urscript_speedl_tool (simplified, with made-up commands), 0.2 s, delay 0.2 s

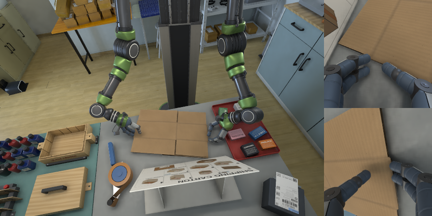R -230 794 450, 43 90 -11, -87 44 21, 33, tips 0 -21 146, 12 28 148, -12 30 148. L 175 812 410, -64 69 -33, -26 21 94, 18, tips 0 15 143, 12 -21 147, -12 -21 147. Base. Camera 1611, -8 79 61, 99 11 0

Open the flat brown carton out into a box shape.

right: speedl(in_tool([0.000, 0.000, 0.000, 0.00, 0.00, 0.00]), a=5)
right: rq_move(220)
right: set_thumb([0.000, 0.000, 0.000])
right: set_index([0.000, -0.013, -0.005])
right: set_middle([0.000, -0.020, -0.005])
left: speedl(in_tool([0.000, 0.000, 0.000, 0.00, 0.00, 0.00]), a=5)
left: rq_move(182)
left: set_thumb([0.000, 0.015, 0.005])
left: set_index([0.000, 0.000, 0.000])
left: set_middle([0.000, 0.000, 0.000])
set_base([0.000, 0.000, 0.00])
